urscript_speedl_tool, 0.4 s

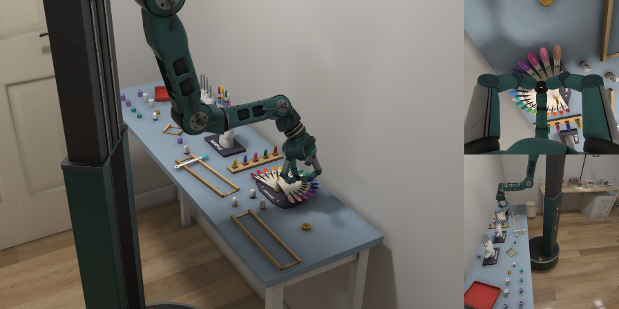R 187 1006 1564, 0 100 0, -95 0 31, 17, tips 0 -18 136, 14 8 136, -14 8 136. Base. Camera 1870, 0 50 86, 100 1 0

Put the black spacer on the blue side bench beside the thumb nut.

speedl(in_tool([0.137, -0.216, 0.017, 0.00, -0.01, -0.06]), a=5)
rq_move(251)
set_thumb([0.000, 0.000, 0.000])
set_index([0.000, 0.000, 0.000])
set_middle([0.000, 0.000, 0.000])
set_base([0.000, 0.000, 0.000])
